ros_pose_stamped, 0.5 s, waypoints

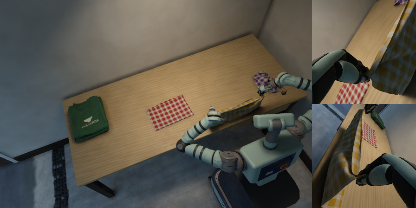R 448 -251 987, 3 -1 -100, 44 90 0, 0, tips 13 36 105, 18 41 105, 4 38 105. L 449 146 987, 5 -2 -100, -91 42 -5, 0, tips 7 -37 104, 18 -38 104, 2 -42 107. Base. Camera -117 658 2394, 50 -12 -86, -38 -92 -9
right_pose: {position: {x: 0.4478, y: -0.2513, z: 0.9870}, orientation: {x: 0.225, y: 0.974, z: -0.004, w: 0.016}}
right_gripper: {position: 0.0000}
right_thumb: {thumb_x: 0.0127, thumb_y: 0.0361, thumb_z: 0.1054}
right_index: {index_x: 0.0184, index_y: 0.0412, index_z: 0.1051}
right_middle: {middle_x: 0.0036, middle_y: 0.0385, middle_z: 0.1054}
left_pose: {position: {x: 0.4490, y: 0.1458, z: 0.9867}, orientation: {x: -0.538, y: 0.843, z: -0.021, w: 0.015}}
left_gripper: {position: 0.0000}
left_thumb: {thumb_x: 0.0072, thumb_y: -0.0367, thumb_z: 0.1043}
left_index: {index_x: 0.0181, index_y: -0.0379, index_z: 0.1040}
left_middle: {middle_x: 0.0024, middle_y: -0.0419, middle_z: 0.1070}
base: {forward: 0.0000, left: 0.0000, turn_left: 0.000}

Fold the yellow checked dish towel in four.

right_pose: {position: {x: 0.4217, y: -0.2521, z: 0.9575}, orientation: {x: 0.211, y: 0.977, z: -0.002, w: 0.016}}
right_thumb: {thumb_x: 0.0171, thumb_y: 0.0702, thumb_z: 0.0871}
right_index: {index_x: 0.0143, index_y: 0.0193, index_z: 0.0926}
right_middle: {middle_x: 0.0048, middle_y: 0.0281, middle_z: 0.0986}
left_pose: {position: {x: 0.4229, y: 0.1461, z: 0.9580}, orientation: {x: -0.536, y: 0.844, z: -0.016, w: 0.009}}
left_thumb: {thumb_x: 0.0168, thumb_y: -0.0685, thumb_z: 0.0872}
left_index: {index_x: 0.0138, index_y: -0.0185, index_z: 0.0927}
left_middle: {middle_x: 0.0043, middle_y: -0.0270, middle_z: 0.0984}
base: {forward: -0.0002, left: 0.0000, turn_left: 0.000}
